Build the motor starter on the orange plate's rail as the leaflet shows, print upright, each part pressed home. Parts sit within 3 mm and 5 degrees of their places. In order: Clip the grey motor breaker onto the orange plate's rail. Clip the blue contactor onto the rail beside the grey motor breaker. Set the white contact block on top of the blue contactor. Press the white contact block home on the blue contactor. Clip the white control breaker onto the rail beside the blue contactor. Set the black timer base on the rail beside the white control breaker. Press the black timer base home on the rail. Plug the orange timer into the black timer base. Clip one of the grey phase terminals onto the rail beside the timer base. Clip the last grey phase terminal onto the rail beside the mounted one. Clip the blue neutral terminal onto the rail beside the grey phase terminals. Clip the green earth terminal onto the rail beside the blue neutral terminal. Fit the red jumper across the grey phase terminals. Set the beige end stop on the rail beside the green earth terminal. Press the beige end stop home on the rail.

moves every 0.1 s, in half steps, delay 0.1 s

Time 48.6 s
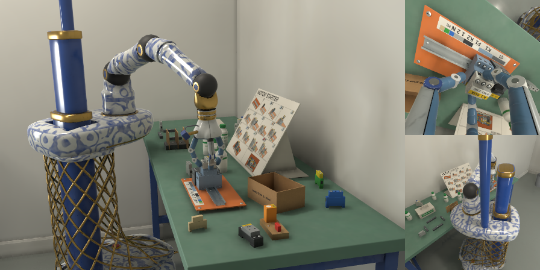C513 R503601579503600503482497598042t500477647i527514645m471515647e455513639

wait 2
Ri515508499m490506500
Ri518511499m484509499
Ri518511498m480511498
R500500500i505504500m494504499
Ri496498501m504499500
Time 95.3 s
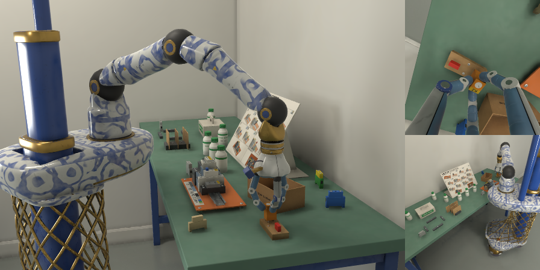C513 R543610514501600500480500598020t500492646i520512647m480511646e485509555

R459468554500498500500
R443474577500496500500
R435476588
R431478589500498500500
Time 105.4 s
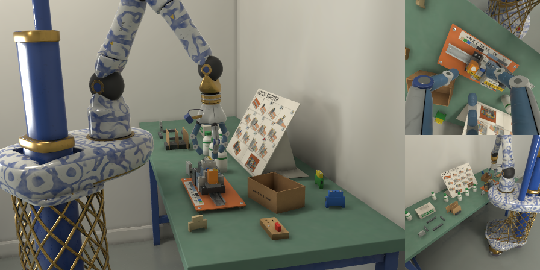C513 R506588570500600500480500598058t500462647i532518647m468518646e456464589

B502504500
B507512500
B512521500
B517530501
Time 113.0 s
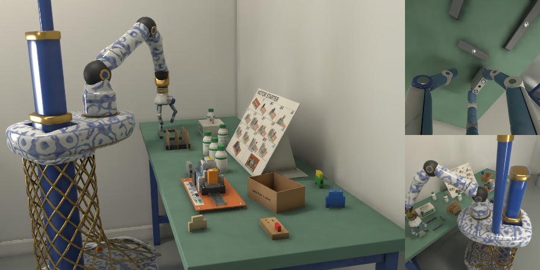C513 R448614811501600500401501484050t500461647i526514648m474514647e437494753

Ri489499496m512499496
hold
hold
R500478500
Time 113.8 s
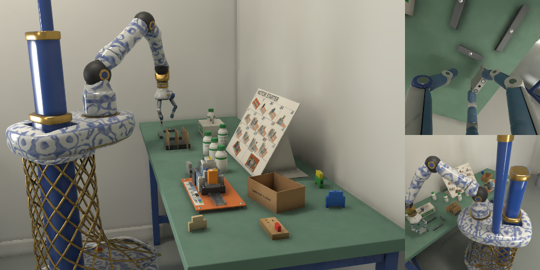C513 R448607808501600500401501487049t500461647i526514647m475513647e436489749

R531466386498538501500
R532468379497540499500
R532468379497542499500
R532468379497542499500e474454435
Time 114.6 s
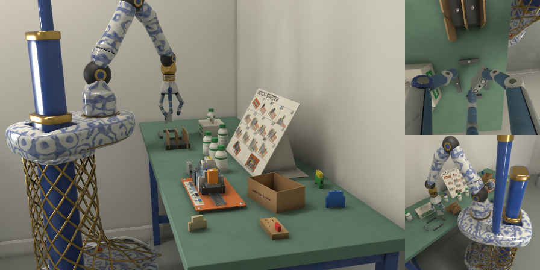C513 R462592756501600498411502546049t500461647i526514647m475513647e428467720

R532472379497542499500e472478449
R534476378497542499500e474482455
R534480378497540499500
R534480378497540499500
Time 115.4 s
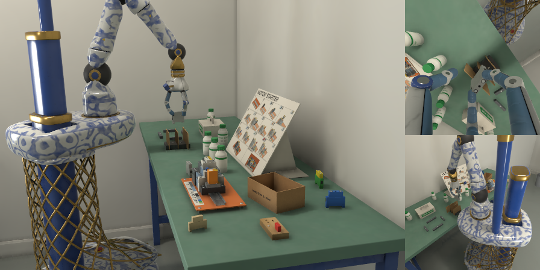C513 R475582704501600497454503589049t500461647i526514647m475513647e419461700

R528486403496534497500
R523488421497526499500
R516490440497520499500
R509494467
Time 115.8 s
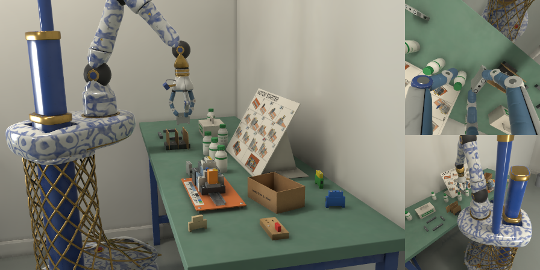C513 R480579684501600496475505597049t500461647i526514647m475513647e421461695

hold
hold
hold
R500500500
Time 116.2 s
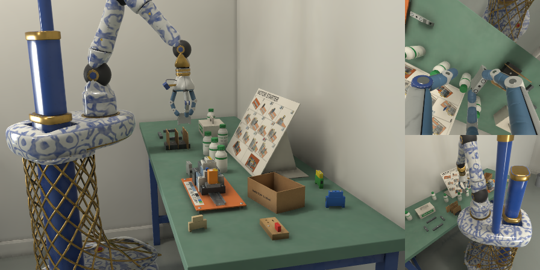C513 R481579682502600495478506597049t500461647i526514647m475513647e421461695

B499498500
B497495500
B494492500
B492488500
B490484500
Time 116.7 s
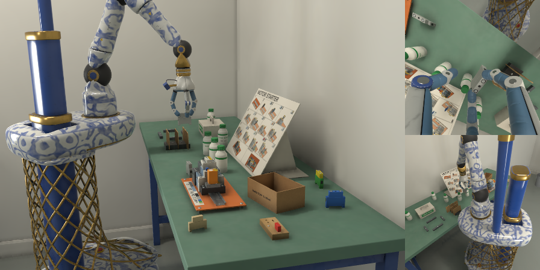C513 R481579680502600494478506597049t500461647i526514647m475513647e422461693

B488481499
B485479499
B483476499
B481472500
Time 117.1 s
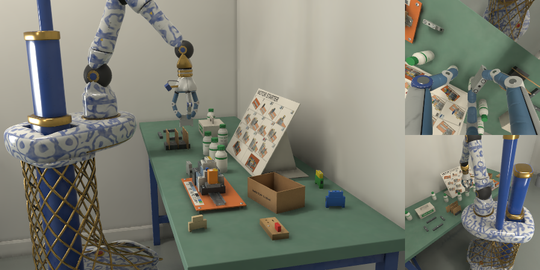C513 R484579670502600494478506597049t500461647i526514647m475513647e424461684

B480469500
B479467500
B477466499
B475464499
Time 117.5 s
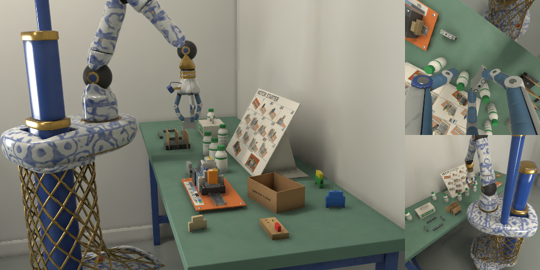C513 R487579656502600495478506597049t500461647i526514647m475513647e428461669

B474462499
B474460499
B473459499
B472459499
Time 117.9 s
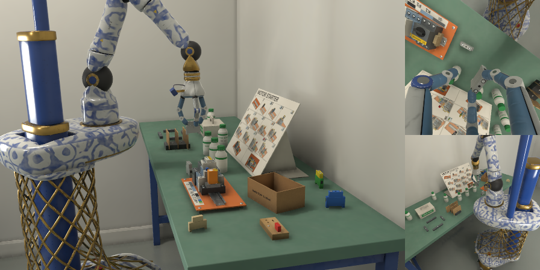C513 R492579636502600495478506597049t500461647i526514647m475513647e432461650

B472458499
B472458499
B472458500
B472458500
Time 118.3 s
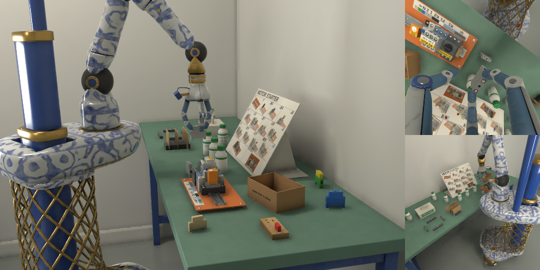C513 R497579615502600495478506597049t500461647i526514647m475513647e437461629

B472458499
B473460499
B474461499
B475463499
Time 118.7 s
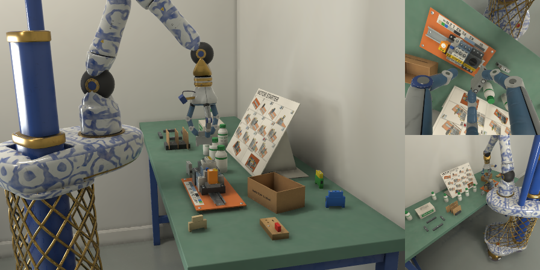C513 R501579594501600495479506598049t500461647i526514647m475513647e442461608

B476464499
B478466500
B479469500
B481472499
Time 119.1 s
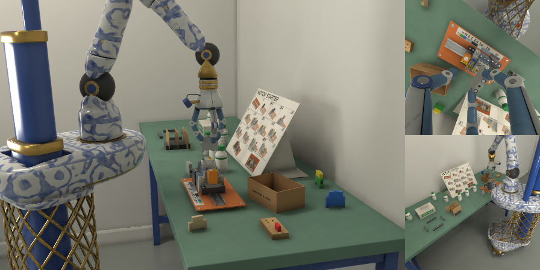C513 R505579578502600495479506598049t500461647i526514647m475513647e446461590

B483474499
B485477500
B486480500
B488483499
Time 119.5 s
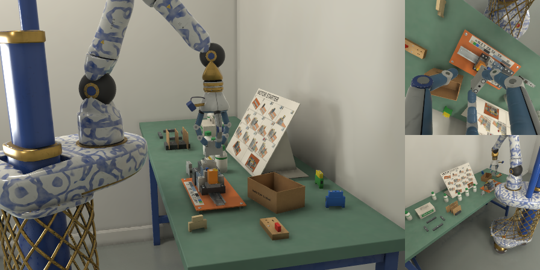C513 R509579563501600495479506598049t500461647i526514647m475513647e449461577

B491486499
B494490500
B496494500
hold
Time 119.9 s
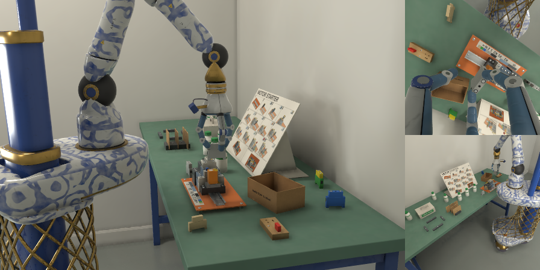C513 R510579555501600495479506598049t500461647i526514647m475513647e451461569

hold
hold
R500518500
R502538499
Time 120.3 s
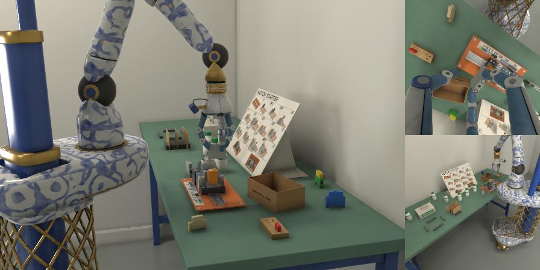C513 R510579555501600495479506598049t500461647i526514647m475513647e451461569

R504558498
R504568498
R501572497
R502568499
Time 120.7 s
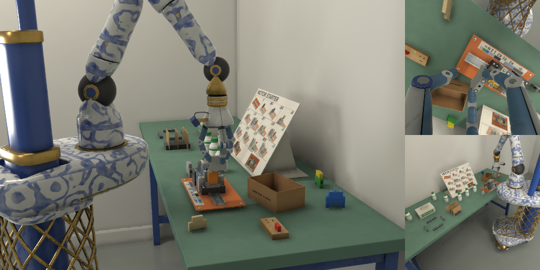C513 R511590554501600495479506598049t500461647i526514647m475513647e459465568

R502556499
R502542499
R500522500
hold
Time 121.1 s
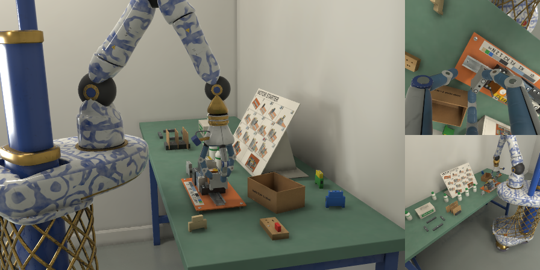C513 R511603554501600494479506598049t500461647i526514647m475513647e469471566

hold
hold
hold
R494504511502500499500
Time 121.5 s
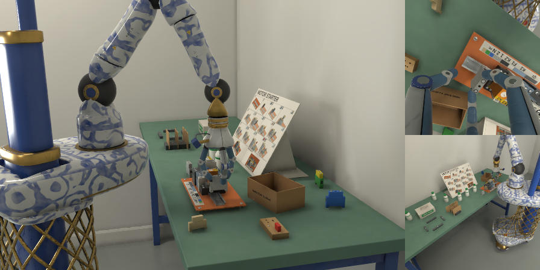C513 R511604554501600494479506598049t500461647i526514647m475513647e469471566

R489510523504500500500
R487512528504500500500
R487514528504500500500
R490514520
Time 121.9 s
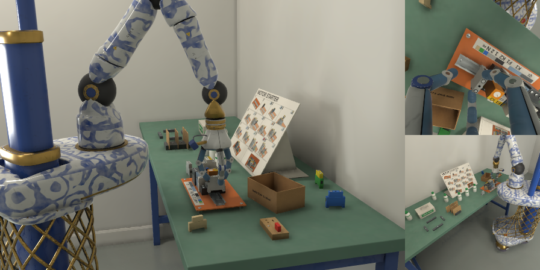C513 R509606559502600497479503598049t500461647i526514647m475513647e470472567

R494514511502500499500
R498510505
R500506500
R500506500
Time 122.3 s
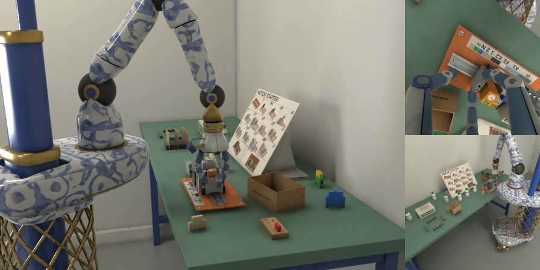C513 R508608561502600498479502598049t500461647i526514647m475513647e471473567

R500506500
R500510500
R500514500501500502500
R500514500
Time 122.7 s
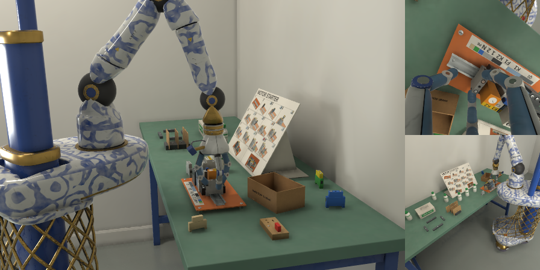C513 R508610561502600498479502598049t500461647i526513647m475513647e473474567

R500516500i498502500m501502500
R500520500i497503501m501504501
R500522500i496504502m502505502
R500522500i495505503m503506502
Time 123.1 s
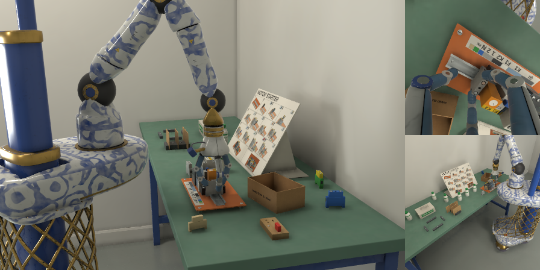C513 R508611561501600499479501598049t500461647i526514645m474513646e474475566

R500520500i494505504m503506503
R500514500i493505504m504507504
R501510502
R501504502
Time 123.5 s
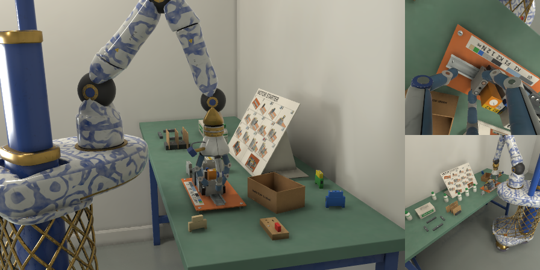C513 R508611561501600499479501598050t500461647i525515648m474515648e474475565

R501498502
R501498502497500499500i500499497m503498497
Ri503499496m502496495
Ri507499496m499496495
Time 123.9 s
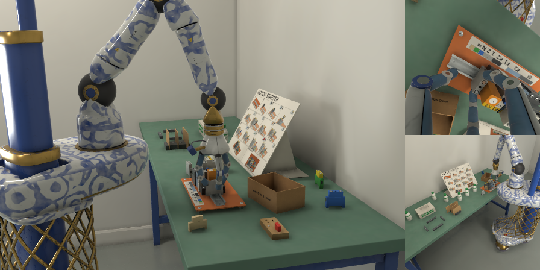C513 R508610561501600498479502598052t500461647i526515649m473516649e473474566

Ri504499495m502496495
Ri499499497m504497495
Ri495500500m507498497
Ri495500503m509500501
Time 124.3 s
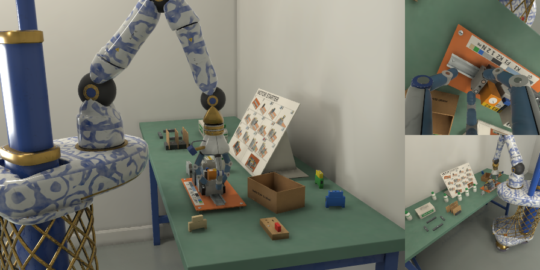C513 R508610561501600498479502598052t500461647i530514644m473512644e473474567

Rm510502504
R498500501m508499502
Ri499500499m502500498
Ri500500498m499499496
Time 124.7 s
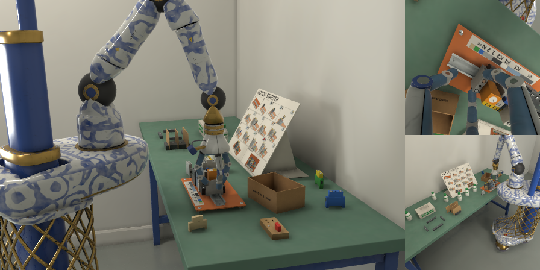C513 R508610561501600498479502598050t500461647i528514647m475513647e473474567

Rt500498500i501501498m498501496
R500496500i502501499m498501498
R500476500t500499500
R501452502500502500500t500501500
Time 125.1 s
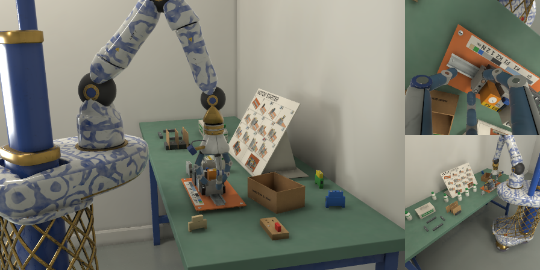C513 R508609561501600498479502598053t500459647i529515645m472513644e473474567

R496430511500508500500i503503500m496503501
R488420526500518500500i504503501m495505502
R472434559500542500500i504504501
R461456591500564500500m497504502
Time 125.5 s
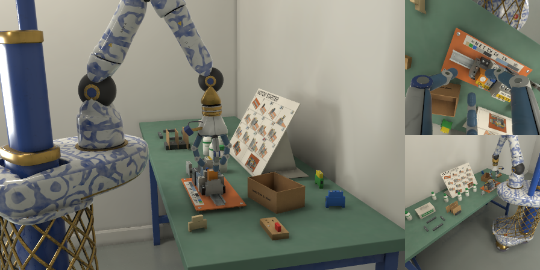C513 R506594565502600498489502599058t500460647i532517646m469516645e461466569

R455478611501576502500m498502501
R451492613503580501500
R449504614503582501500
R449512614503582501500
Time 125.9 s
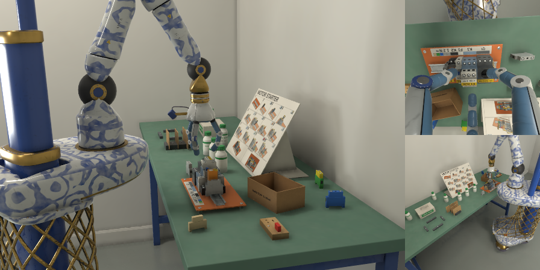C513 R497590588501600498543501590062t500460647i533519646m467519646e450461580

R451530613503580501500
R453546608502576499500
R460554594502566499500
R467554575503554501500
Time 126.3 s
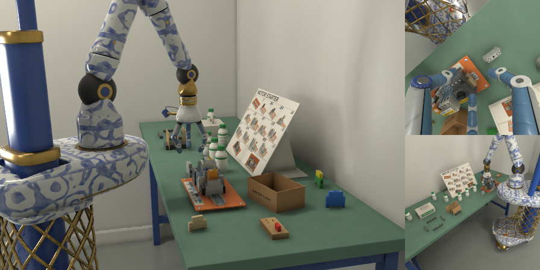C513 R488596609500600499582500558062t500460647i533519646m467519646e449463593

R475548556503540501500
R482538542503530501500
R489520525502516499500
hold
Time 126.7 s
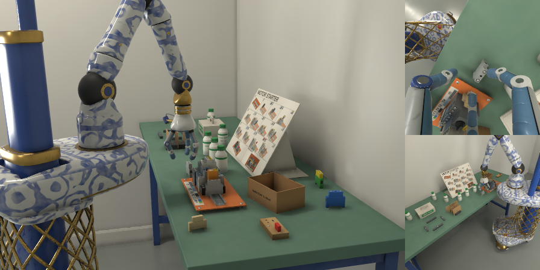C513 R482606623500600499596501527062t500460647i533519646m467519646e453469606

hold
hold
hold
R499520503502502499500
R500538504
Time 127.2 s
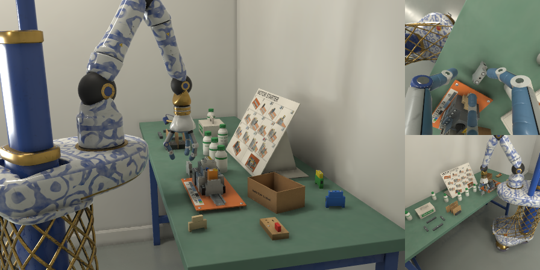C513 R482606623500600500596500527062t500460647i533519646m467519646e453470607

R502538504
R501526502
R500512500
hold
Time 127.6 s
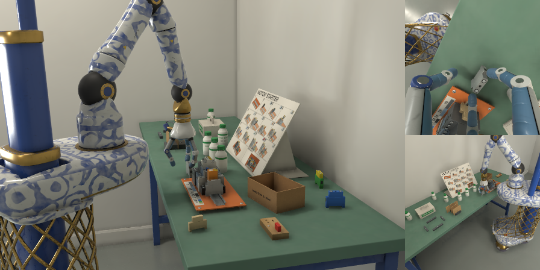C513 R482614624501600500597499526062t500460647i533519646m467519646e458474610

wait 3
Ri491495501m509495501
hold
Rm508496500
hold
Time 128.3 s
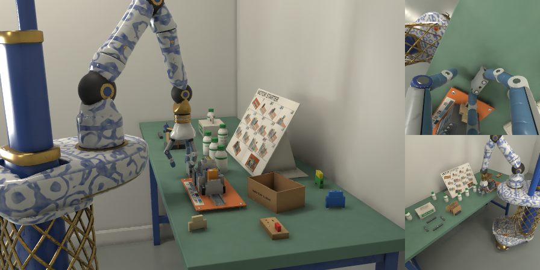C513 R482614624501600500597499526054t500460647i528516647m472516647e458475610

Ri496498499m504498499
Ri494497498m506498499
Ri492497497m508497498
Ri491497496m509498498
